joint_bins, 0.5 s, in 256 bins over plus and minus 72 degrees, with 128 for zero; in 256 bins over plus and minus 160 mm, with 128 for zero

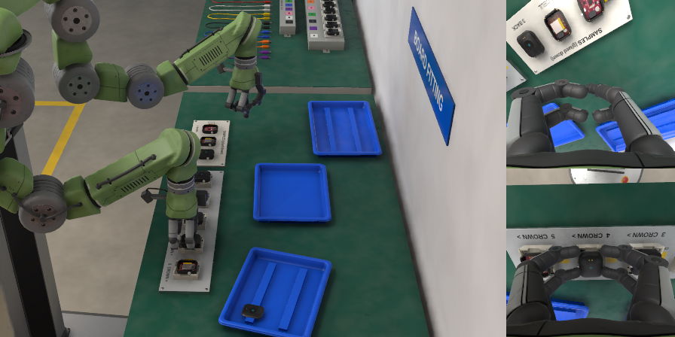R joints -21 -31 61 84 118 151 44, 382 -79 833, 0 0 -100, -9 100 0, 25, tips 18 -21 130, 18 20 130, -18 23 131, -18 -23 131. L joints 29 -5 64 58 110 160 -34, 464 413 899, 0 0 -100, 41 91 0, 0, tips 0 0 147, 18 -11 108, -18 -11 108, -18 12 108. Torso joints 680. Base. Camera 687 -1335 1883, -10 83 -55, 99 11 0

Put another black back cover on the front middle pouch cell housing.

128 128 128 128 128 128 128 86 128 120 128 128 136 128 128 135 128 128 121 128 128 128 128 128 128 128 128 0 128 128 128 128 128 128 128 128 128 128 128 128 128 128 128 128
